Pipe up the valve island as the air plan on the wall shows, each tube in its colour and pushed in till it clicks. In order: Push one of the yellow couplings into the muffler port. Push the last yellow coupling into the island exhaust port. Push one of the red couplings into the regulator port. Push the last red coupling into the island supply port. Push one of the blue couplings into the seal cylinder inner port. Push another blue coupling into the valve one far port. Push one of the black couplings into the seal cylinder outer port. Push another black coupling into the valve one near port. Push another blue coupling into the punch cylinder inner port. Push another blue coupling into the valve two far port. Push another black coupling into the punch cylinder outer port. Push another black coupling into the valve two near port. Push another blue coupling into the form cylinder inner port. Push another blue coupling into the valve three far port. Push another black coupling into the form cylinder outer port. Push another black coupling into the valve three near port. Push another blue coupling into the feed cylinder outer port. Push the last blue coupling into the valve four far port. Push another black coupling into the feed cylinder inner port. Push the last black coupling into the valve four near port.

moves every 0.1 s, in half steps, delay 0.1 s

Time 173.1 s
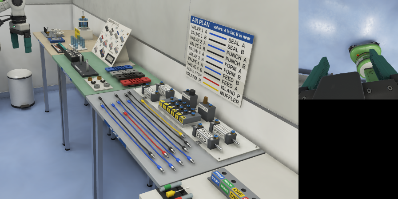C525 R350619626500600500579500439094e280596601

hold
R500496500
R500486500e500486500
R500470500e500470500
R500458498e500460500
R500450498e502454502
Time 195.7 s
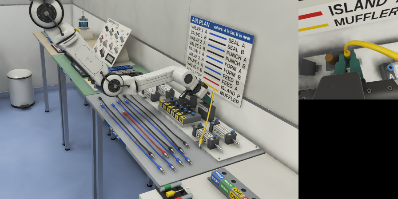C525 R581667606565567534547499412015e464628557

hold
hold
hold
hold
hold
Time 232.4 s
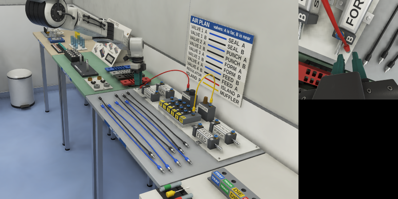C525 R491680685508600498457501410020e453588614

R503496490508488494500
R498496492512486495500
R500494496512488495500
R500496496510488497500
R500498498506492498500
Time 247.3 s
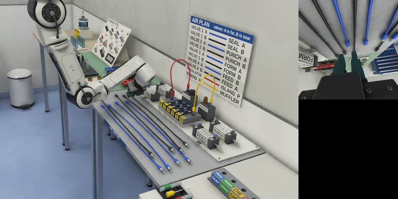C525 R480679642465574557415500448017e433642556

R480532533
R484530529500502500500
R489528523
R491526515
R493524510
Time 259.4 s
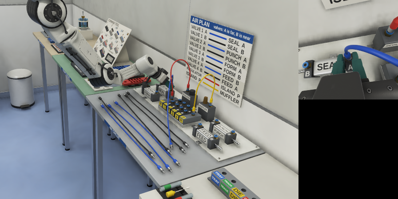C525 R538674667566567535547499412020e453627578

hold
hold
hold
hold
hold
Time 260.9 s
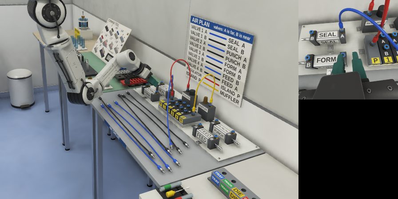C525 R511663643564569533555488417020e427644555

R474492374466482502500
R494498369462480506500
R506504370459480510500
R520510371457480513500
R528514375455478515500
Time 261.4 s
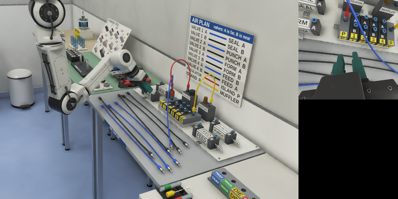C525 R507661610556581520569468436020e417646547

R535518384455478519500
R539522390455480521500
R540524398455482523500
R540522406456482525500
R539524414456484525500
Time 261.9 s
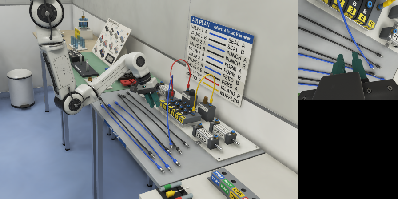C525 R516667581538592493586462466020e428645548

R539524420458484526500e562486500
R539524426458484528500
R536524430458484528500
R532526438460484528500
R527526446462484528500
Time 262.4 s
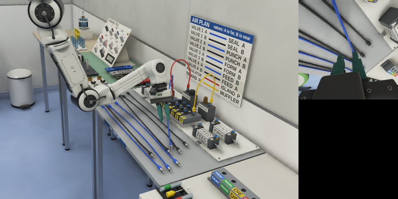C525 R526674561518591462597477492020e444640548

R523522457466486526500
R516518471471488522500
R509512481479492517500
R503508488485494513500
hold
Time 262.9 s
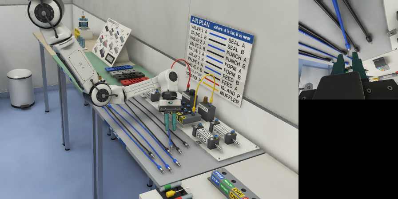C525 R531679552505580440600498506020e453636550

R500502498
R500500500500500500500
hold
hold
R500502492500500500496
R501506482
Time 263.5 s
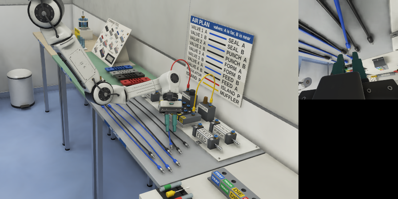C525 R531679551504579439600500507020e454636550

R502514472
R504520468500498500500
R504526468
R502530472
R501528482
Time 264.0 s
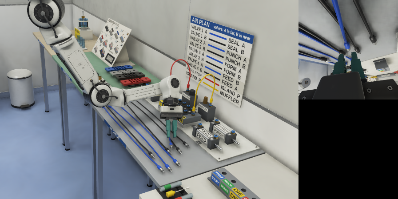C525 R532684544504579439600500508016e452637547

R499522490
R492514496
R488506497
R492504500
R496506500
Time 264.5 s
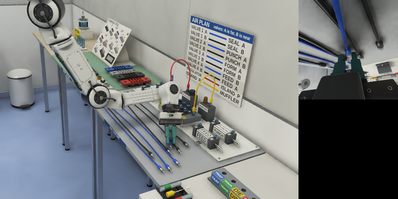C525 R530688542505579439600500508016e450638547

R498510500
R500510500
hold
hold
hold
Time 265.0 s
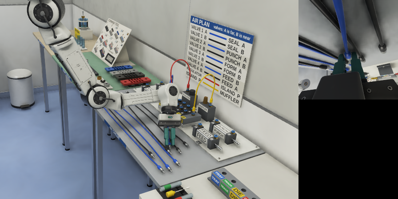C525 R530690542505579439600500508016e450638547

R500500500500500500484
hold
hold
hold
hold
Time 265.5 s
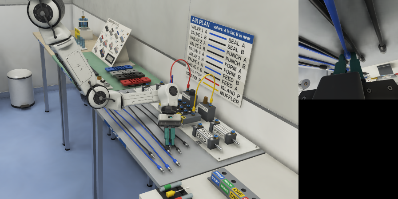C525 R530691542505579439600500508012e450638547

hold
hold
hold
hold
hold
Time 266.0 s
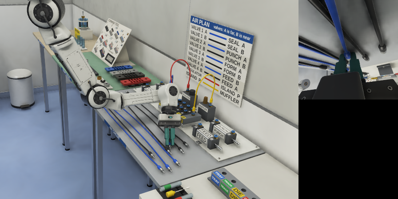C525 R530691542505579439600500508012e450638547

R500496500
R500476502504502496500
R498454506510504493500
R495440518521510485500
R494436530529514480500
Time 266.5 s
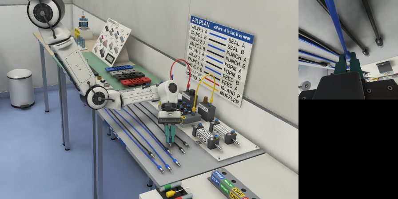C525 R530686542506581442600497506012e449639546

R492440538535516476500
R491446544540518474500
R491456552542520474500
R491462556542520474500
R490466562541520476500
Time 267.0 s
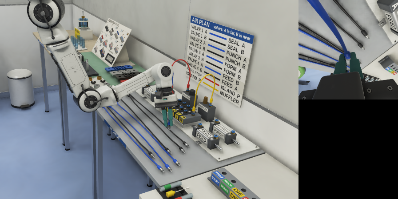C525 R528670555520594472595475484012e440642546

R488470565541520476500
R488474569541520476500
R488478573543520479500
R487482577543520479500
R487486581543522479500
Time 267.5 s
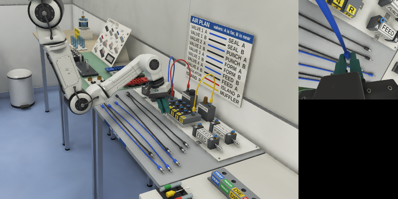C525 R524663573538592503583467455012e429645546

R489490587543522481500
R490494592543522483500
R492498600543524483500
R498502604543524485500
R517506611541524486500
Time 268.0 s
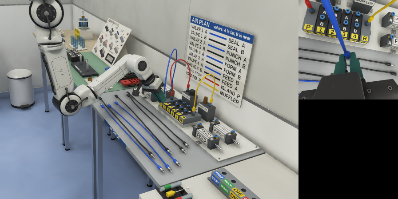C525 R522661597556578527565478428012e420646546

R537510614539524486500
R560512608533520490500
R578512595527514492500
R584512573518510495500e580478531
R575518553510508497500
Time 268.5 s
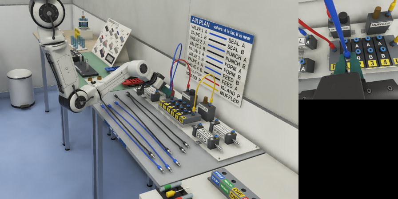C525 R536664625568563537550497413012e433643553

R560520532504504498500
R541520520
R522512507500500500500
hold
hold
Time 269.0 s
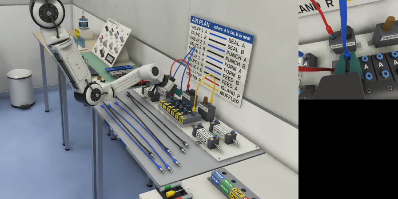C525 R547669632570561538548499412012e442640557

hold
hold
hold
hold
hold
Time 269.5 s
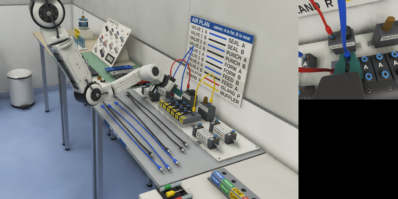C525 R547669632570561537548499412012e442640557

hold
hold
hold
hold
hold
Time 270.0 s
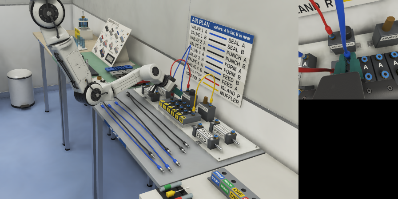C525 R547669632570561537548499412012e442640557

hold
hold
R500504500502500500500
R500510500
R498512498502500500500
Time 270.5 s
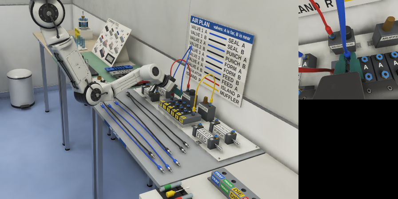C525 R547669632570561538548500412012e442640557

R498510498
R500508498
R500508500
R500508500
R500508500
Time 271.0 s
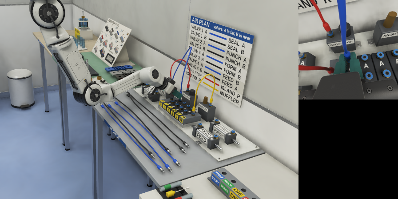C525 R547672632570561538548500412012e441640556

hold
hold
hold
hold
hold
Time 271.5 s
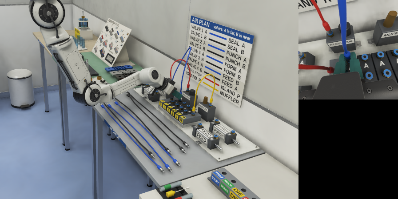C525 R547672632570560538548500412012e441640556

R498512500498500504500
R498518500498500506500
R498524500498500506500
R496526498498500506500
R496530498
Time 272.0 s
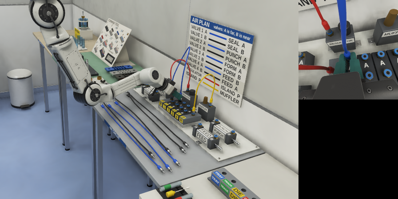C525 R547673632570561538548500412012e441640557

R494534498496500508500
R494538498
R494540498
R494538498
R494540498495500510500
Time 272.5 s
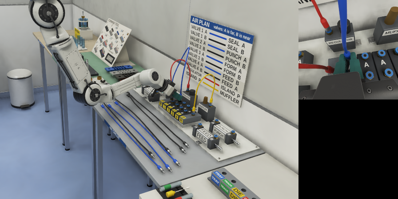C525 R547675632570561538548500412012e441640557

hold
R494538498
R496528498496500508500
R498516500498500506500
R500506500498500504500
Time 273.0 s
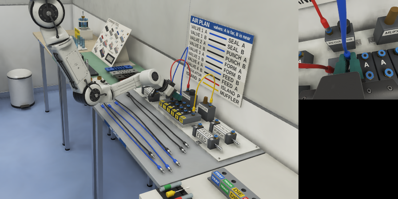C525 R547675632570560538548500412012e441640557

R500500502500500502500
R500498502
R500496502
hold
hold
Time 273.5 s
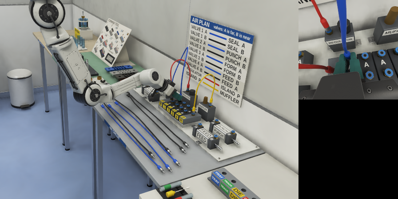C525 R547675632569561538548500412012e441640557

hold
hold
R502496502500500498510
R502498502500500498508
hold
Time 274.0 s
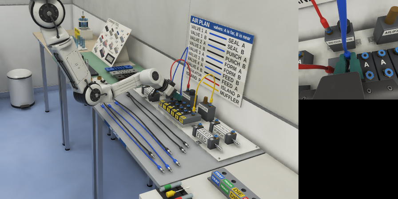C525 R547675632569561538548500412012e441640557

hold
hold
R498500498
hold
hold
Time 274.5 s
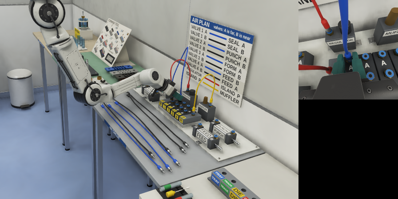C525 R547674632570561538548500412020e441640557

hold
hold
hold
hold
hold
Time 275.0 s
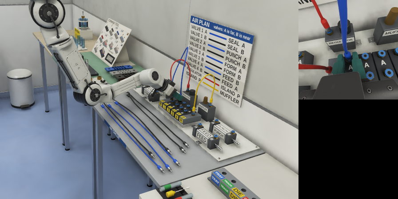C525 R547674632570561538548500412020e441640557

hold
hold
hold
hold
hold
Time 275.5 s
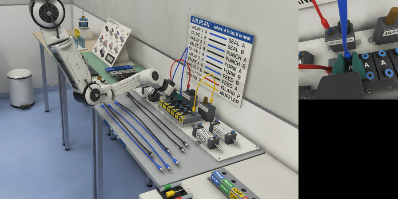C525 R547674632570561538548500412020e441640557

hold
hold
hold
hold
hold
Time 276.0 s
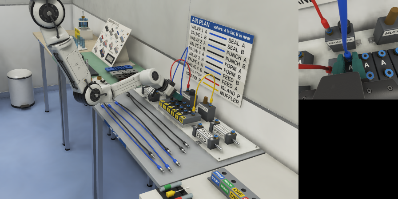C525 R547674632570561538548500412020e441640557

R483486491500502502500
R459474480502502504500
R432464468504504508500
R412458461505508514500
R392458465507516522500
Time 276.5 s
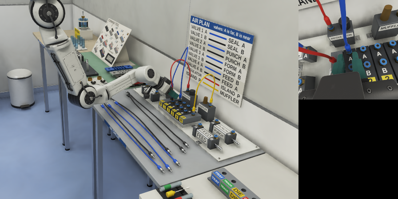C525 R536668627568563538546504411020e430644552

R381466477510522533500
R386476493512524539500
R397482510513526543500
R408490525515528545500
R420496535515528547500
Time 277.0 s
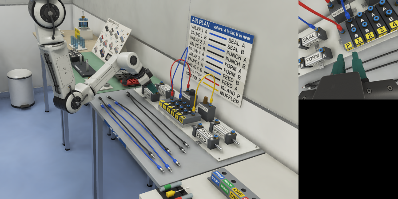C525 R508661624552579533522525406020e422646551

R431502542513528547500
R439506548513528545500
R447510551513528545500
R455512553515528545500
R462516558515526545500
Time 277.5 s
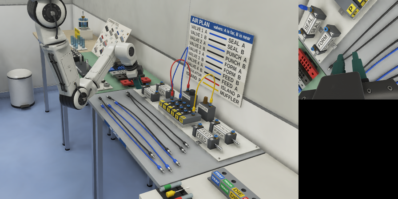C525 R491663636525591534484538409020e429643557

R466520560515526545500e533488520
R472522560515528545500
R478526561515528543500
R482528563515526543500
R484528561515526543500
